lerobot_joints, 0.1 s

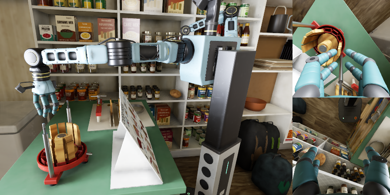R joints -20 146 35 122 -42 67 139, 375 -166 358, 0 0 -100, 0 100 0, 112, tips 19 -66 131, 19 66 131, -19 66 131, -19 -66 131. L joints 95 96 -100 49 -88 87 -29, 253 754 216, -2 0 -100, 95 32 -2, 19, tips 19 17 131, 19 -18 131, -19 -17 131, -19 17 131. Torso joints 875. Base. Camera -520 825 507, 76 -57 -31, -59 -81 3
{"right_j1.pos": -19.6, "right_j2.pos": 146.5, "right_j3.pos": 35.0, "right_j4.pos": 121.7, "right_j5.pos": -42.2, "right_j6.pos": 66.9, "right_j7.pos": 139.2, "right_grip.pos": 100, "right_thumb_x.pos": 18.6, "right_thumb_y.pos": -65.9, "right_thumb_z.pos": 131.2, "right_index_x.pos": 18.6, "right_index_y.pos": 65.7, "right_index_z.pos": 131.2, "right_middle_x.pos": -18.6, "right_middle_y.pos": 65.7, "right_middle_z.pos": 131.2, "right_ring_x.pos": -18.6, "right_ring_y.pos": -65.7, "right_ring_z.pos": 131.2, "left_j1.pos": 95.4, "left_j2.pos": 95.7, "left_j3.pos": -100.5, "left_j4.pos": 48.6, "left_j5.pos": -87.8, "left_j6.pos": 86.7, "left_j7.pos": -28.7, "left_grip.pos": 17, "left_thumb_x.pos": 18.6, "left_thumb_y.pos": 17.4, "left_thumb_z.pos": 131.3, "left_index_x.pos": 18.6, "left_index_y.pos": -17.9, "left_index_z.pos": 131.3, "left_middle_x.pos": -18.6, "left_middle_y.pos": -16.8, "left_middle_z.pos": 130.9, "left_ring_x.pos": -18.6, "left_ring_y.pos": 17.5, "left_ring_z.pos": 131.0, "t1.pos": 874.9, "forward.pos": 0.0, "left.pos": 0.0, "turn_left.pos": 0.0}

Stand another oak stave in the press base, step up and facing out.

{"right_j1.pos": -19.8, "right_j2.pos": 146.6, "right_j3.pos": 35.0, "right_j4.pos": 121.5, "right_j5.pos": -42.2, "right_j6.pos": 66.9, "right_j7.pos": 139.1, "right_grip.pos": 100, "right_thumb_x.pos": 18.6, "right_thumb_y.pos": -65.8, "right_thumb_z.pos": 131.2, "right_index_x.pos": 18.6, "right_index_y.pos": 65.7, "right_index_z.pos": 131.2, "right_middle_x.pos": -18.6, "right_middle_y.pos": 65.7, "right_middle_z.pos": 131.2, "right_ring_x.pos": -18.6, "right_ring_y.pos": -65.7, "right_ring_z.pos": 131.2, "left_j1.pos": 95.7, "left_j2.pos": 91.2, "left_j3.pos": -97.5, "left_j4.pos": 49.8, "left_j5.pos": -89.5, "left_j6.pos": 89.6, "left_j7.pos": -17.5, "left_grip.pos": 17, "left_thumb_x.pos": 18.6, "left_thumb_y.pos": 18.0, "left_thumb_z.pos": 131.2, "left_index_x.pos": 18.6, "left_index_y.pos": -18.0, "left_index_z.pos": 131.2, "left_middle_x.pos": -18.6, "left_middle_y.pos": -17.2, "left_middle_z.pos": 131.0, "left_ring_x.pos": -18.6, "left_ring_y.pos": 17.1, "left_ring_z.pos": 131.4, "t1.pos": 874.8, "forward.pos": -0.1, "left.pos": 0.1, "turn_left.pos": 0.0}
